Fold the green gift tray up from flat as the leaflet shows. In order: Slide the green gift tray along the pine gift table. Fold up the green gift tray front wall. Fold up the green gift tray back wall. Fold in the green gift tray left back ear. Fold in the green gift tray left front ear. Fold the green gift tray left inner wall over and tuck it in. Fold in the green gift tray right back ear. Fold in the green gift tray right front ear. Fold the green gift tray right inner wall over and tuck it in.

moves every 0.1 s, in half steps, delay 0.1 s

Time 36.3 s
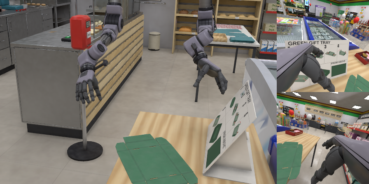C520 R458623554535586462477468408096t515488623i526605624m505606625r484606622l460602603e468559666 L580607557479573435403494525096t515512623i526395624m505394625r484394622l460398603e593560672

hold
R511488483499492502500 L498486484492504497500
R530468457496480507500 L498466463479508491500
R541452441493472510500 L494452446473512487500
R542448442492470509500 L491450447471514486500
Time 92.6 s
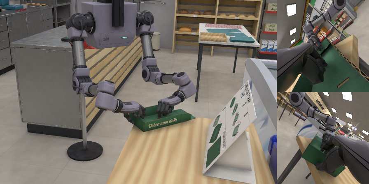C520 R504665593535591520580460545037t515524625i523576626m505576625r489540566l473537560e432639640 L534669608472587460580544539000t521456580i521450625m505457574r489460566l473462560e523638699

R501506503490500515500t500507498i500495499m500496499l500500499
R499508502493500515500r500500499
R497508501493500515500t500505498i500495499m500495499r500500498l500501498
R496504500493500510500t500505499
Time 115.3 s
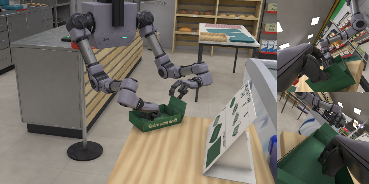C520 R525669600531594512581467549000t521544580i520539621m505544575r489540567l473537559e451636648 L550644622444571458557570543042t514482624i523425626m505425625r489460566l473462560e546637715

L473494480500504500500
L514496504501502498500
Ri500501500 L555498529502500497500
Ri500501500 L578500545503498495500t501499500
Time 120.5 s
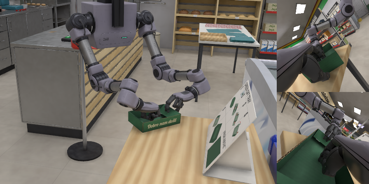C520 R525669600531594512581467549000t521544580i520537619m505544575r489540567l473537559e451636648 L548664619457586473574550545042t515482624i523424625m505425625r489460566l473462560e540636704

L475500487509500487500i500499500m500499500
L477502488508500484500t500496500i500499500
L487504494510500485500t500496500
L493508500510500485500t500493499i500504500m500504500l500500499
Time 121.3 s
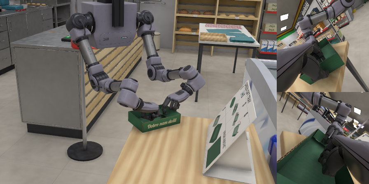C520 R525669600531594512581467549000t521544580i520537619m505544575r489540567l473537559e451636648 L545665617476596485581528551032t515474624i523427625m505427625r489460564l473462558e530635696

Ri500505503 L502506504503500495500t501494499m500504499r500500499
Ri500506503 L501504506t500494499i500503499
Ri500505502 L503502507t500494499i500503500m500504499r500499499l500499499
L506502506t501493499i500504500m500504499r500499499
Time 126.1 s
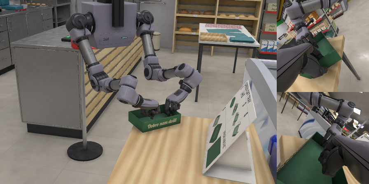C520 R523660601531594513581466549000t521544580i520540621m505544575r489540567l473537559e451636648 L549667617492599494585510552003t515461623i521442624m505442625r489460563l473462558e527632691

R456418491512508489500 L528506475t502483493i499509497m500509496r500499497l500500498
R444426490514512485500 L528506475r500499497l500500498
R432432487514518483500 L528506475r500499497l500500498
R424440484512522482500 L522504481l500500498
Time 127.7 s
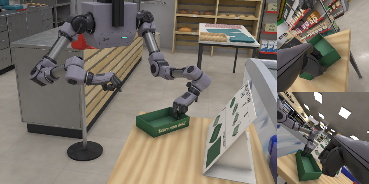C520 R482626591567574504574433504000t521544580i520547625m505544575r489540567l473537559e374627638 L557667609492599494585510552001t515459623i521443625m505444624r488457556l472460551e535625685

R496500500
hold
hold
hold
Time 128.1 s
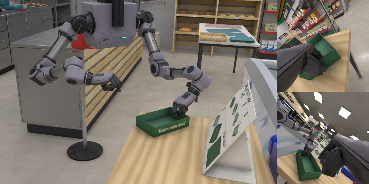C520 R481626590567574504574433504000t521544580i520547625m505544575r489540567l473537559e373626638 L557667609492599494585510552001t515459623i521443625m505444624r488457556l472460551e535625685

Lt501491497i500505498m500505498
Lt500499500i500501500m500501500
Lt500501500i500499500m500499500
hold
Lt500500499i500499500m500499500
Lt500501500i500499500m500499500
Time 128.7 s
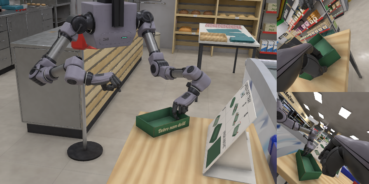C520 R481626590567574504574433504000t521544580i520547625m505544575r489540567l473537559e373626638 L557667609492599495585510552005t515461623i522441625m505442625r488457555l472460551e535625685

L500502500t500504500i500495500m500495500
Lt500512501i501492500m500491500r500502505l500501503
Lt500514501i501489500m500489500l501502505
Lt500514501i501488501m500488501r500502510l501502506
Lt500513501i501488501m500489501
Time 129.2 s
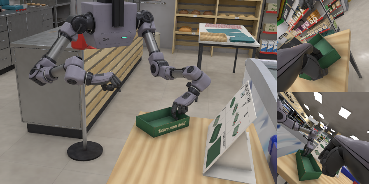C520 R481626590567574504574433504000t521544580i520547625m505544575r489540567l473537559e373626638 L557667609492599494585510552028t515474624i522431625m505431625r488459559l473462555e535625685

Lt500512500i501489500m500489500r500500508l500500503
Lt500512500i501489500m500489500r500500508
Lt500512500i501489500m500489500r500500508
Lt500511500i501489500m500489500
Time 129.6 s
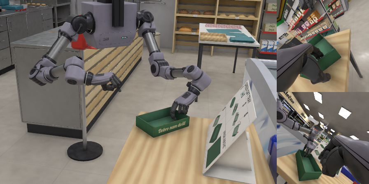C520 R481626590567574504574433504000t521544580i520547625m505544575r489540567l473537559e373626638 L558666609492599494585510552058t515489624i524415626m505417625r489461566l473462559e535625685

Lt500511500i501490500m500489500
Lt500511500i501490500m500489500
R498500499 Lt500511500i501493500m500490500
L494510501503500502500t500510499i501492499m500490500r500499504
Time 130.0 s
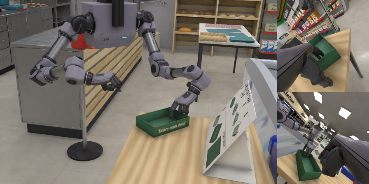C520 R481626590567574504574433504000t521544580i520547625m505544575r489540567l473537559e373626638 L558666609492599493585510552088t515504624i525401626m505402625r489461568l473462559e535625685

hold
Lr500499503
Li500499500
hold
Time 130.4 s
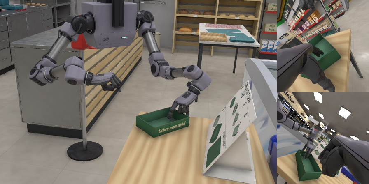C520 R481626590567574504574433504000t521544580i520547625m505544575r489540567l473537559e373626638 L558666609492599494584510553096t515512623i526396625m505394625r489460566l473462559e535625685

Lr500498503
Lr500498502
hold
hold
hold
hold
hold
Lr500500503
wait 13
Lr500500503
hold
hold
hold
hold
hold
L496506502501500503500r500500502
L496504502498500506500
L498490503496500509500r500500502
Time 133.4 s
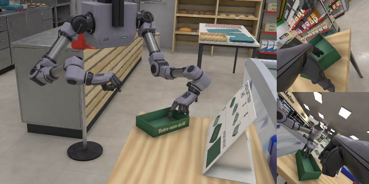C520 R481626590567574504574433504000t521544580i520547625m505544575r489540567l473537559e373626638 L557666609491599493584512553096t515512623i526396625m505394625r489460566l473462559e536625685

L500462504494500513500
L505432503491500518500r500500499
L508412505485498526500
L507408514482494529500
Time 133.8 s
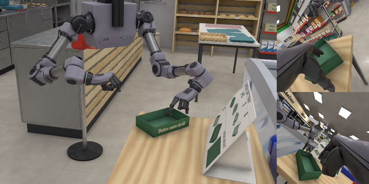C520 R481626590567574504574433504000t521544580i520547625m505544575r489540567l473537559e373626638 L557656609480597487582524552096t515512623i526396625m505394625r489460567l473462559e541626689

L506418528482486529500
R499502502 L506432539483478527500
L505444548483474522500
L502450552485470519500
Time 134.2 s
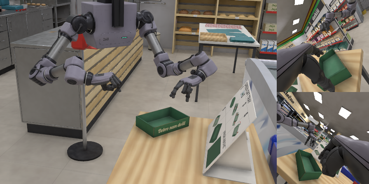C520 R481626590567574504574433504000t521544580i520547625m505544575r489540567l473537559e373626638 L558639615465589471569546556096t515512623i526396625m505394625r489460567l473462559e548632704

L503456554485468519500
L502464556485468516500
L501470558484466514500
L501472558484466511500
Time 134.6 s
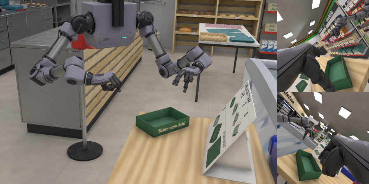C520 R481626590567574504574433504000t521544580i520547625m505544575r489540567l473537559e373626638 L559629626465581453549559565096t515512623i526396625m505394625r489460567l473462559e551638729

L500474559484466511500
L500480548487472509500
L500490526492486505500
hold
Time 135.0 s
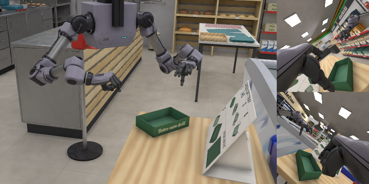C520 R481626591567574505574433504000t521544580i520547625m505544575r489540567l473537559e373626638 L559624637472574439530567567096t515512623i526396625m505394625r489460567l473462559e553637751

R500498496498500499500
R500500500
hold
hold
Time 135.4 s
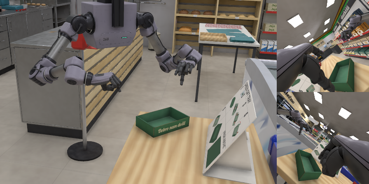C520 R481626590567574504574433505000t521544580i520547625m505544575r489540567l473537559e373626638 L559624637472573438530568567096t515512623i526396625m505394625r489460567l473462559e553637751

hold
L501498498
hold
L503500499
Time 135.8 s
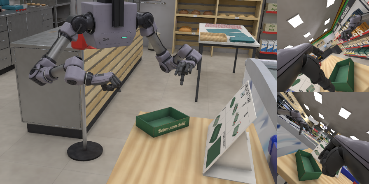C520 R481626590567574504574433505000t521544580i520547625m505544575r489540567l473537559e373626638 L559624637472573438530568567096t515512623i526396625m505394625r489460567l473462559e553637750

hold
L500500500
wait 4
Ri500501500
Rt499500510i501510503m500500505r500499501
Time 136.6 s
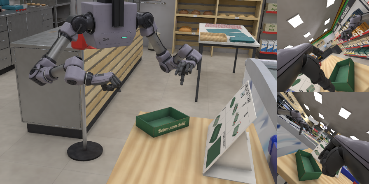C520 R481626590567574504574433505000t521544580i520547625m505544575r489540567l473537559e373626638 L559624637472573438530568567096t515512623i526396625m505394625r489460567l473462559e553637750

Rt497490531i503529505m500504522r500498515l500498507
Rt495465542i504541503m500526543r500512540l500503529
Rt495447529i504545496m500549541r497543552l495529547
Rt498460512m500556524r495565535l488560535
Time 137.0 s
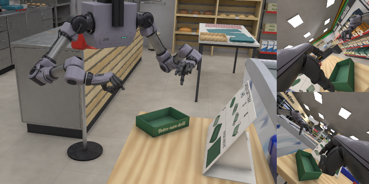C520 R481626590567574504574433505033t517522620i524582629m505558612r489544599l474536581e373626638 L559624637472573438530568567096t515512623i526396625m505394625r489460567l473462559e553637750

Rt499478500m500532506r496551512l488559511
Rt500491498m500516500r498523500
Rr499508498l498511495
Rm500504500l499503498
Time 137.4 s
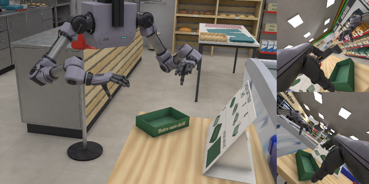C520 R481626590567574504574433505096t515489623i525601626m505604625r484603623l461600604e373626638 L559624637472573438530568567096t515512623i526396625m505394625r489460567l473462559e553637750

hold
Rr500501500
hold
hold
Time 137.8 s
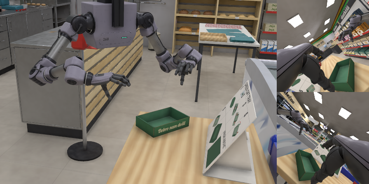C520 R481626590567574504574433505096t515488623i525601626m505606625r484606621l461599605e373626638 L559624637472573438530568567096t515512623i526396625m505394625r489460567l473462559e553637750

hold
hold
hold
hold
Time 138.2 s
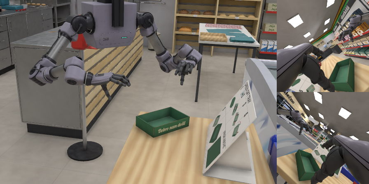C520 R481626590567574504574433505096t515488623i525601626m505606625r484607622l461599605e373626638 L559624637472573438530568567096t515512623i526396625m505394625r489460567l473462559e553637750

hold
hold
hold
hold
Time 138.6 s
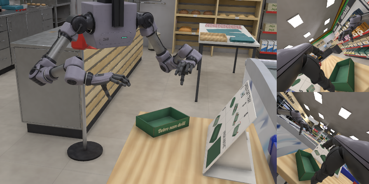C520 R481626590567574504574433505096t515488623i525601626m505606625r484607622l461599605e373626638 L559624637472573438530568567096t515512623i526396625m505394625r489460567l473462559e553637750

done
